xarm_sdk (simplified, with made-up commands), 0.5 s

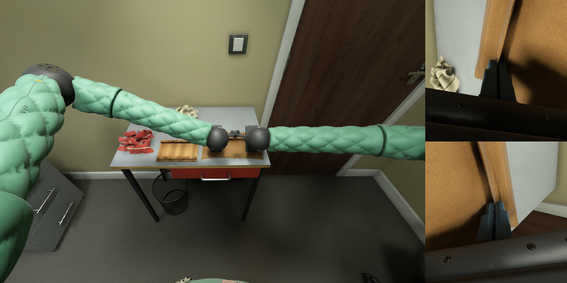R 730 -167 824, 71 0 -71, 71 0 71, 2. L 730 -16 825, 71 0 -71, -71 0 -71, 2. Base. Head 0 46. Camera 144 -2 1419, 69 0 -72, 0 -100 0
right.set_servo_cartesian([729.8, -166.8, 824.1, 134.9, 0.0, 90.3])
right.set_gripper_position(13)
left.set_servo_cartesian([729.8, -16.2, 824.7, -135.1, 0.1, -90.1])
left.set_gripper_position(14)
base.move(0.0, 0.0, 0.0)
head.move(0.0, 45.9)

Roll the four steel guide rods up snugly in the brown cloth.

right.set_servo_cartesian([724.3, -163.9, 830.0, 136.4, 0.2, 89.8])
right.set_gripper_position(121)
left.set_servo_cartesian([724.0, -19.1, 830.8, -136.2, 0.2, -89.7])
left.set_gripper_position(148)
